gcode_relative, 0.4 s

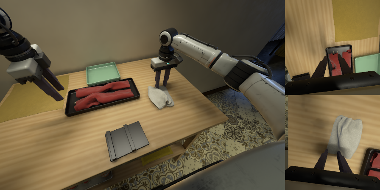R 569 -296 18, 0 0 -100, -2 100 0, 39. L 553 179 128, 10 -5 -99, 99 2 10, 45. Base. Head -20 46. Camera 146 -28 435, 66 -24 -72, -34 -94 0

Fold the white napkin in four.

T1 G91 G1 X0.3 Y0.0 Z-2.9
